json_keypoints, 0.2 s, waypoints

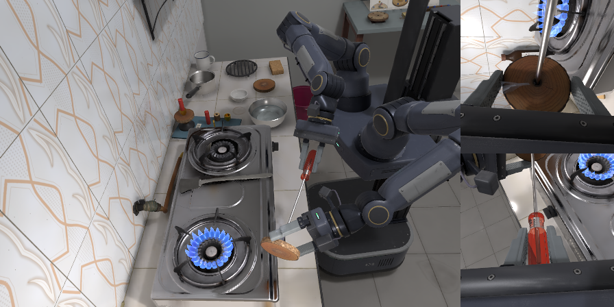R 375 351 271, 35 60 -72, 86 -51 0, 25. L 485 551 226, 93 7 -35, -35 1 -94, 92. Base. Camera 569 955 932, 1 -73 -69, -99 8 -11
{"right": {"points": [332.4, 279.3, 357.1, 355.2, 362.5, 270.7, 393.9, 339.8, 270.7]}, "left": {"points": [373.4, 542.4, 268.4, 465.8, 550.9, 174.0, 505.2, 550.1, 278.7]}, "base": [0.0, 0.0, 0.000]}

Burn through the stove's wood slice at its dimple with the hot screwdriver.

{"right": {"points": [334.4, 281.3, 356.0, 368.2, 358.3, 269.8, 385.5, 348.1, 269.8]}, "left": {"points": [372.4, 539.2, 269.3, 466.8, 546.1, 179.6, 502.6, 545.4, 275.2]}, "base": [-0.1, 0.0, 0.000]}
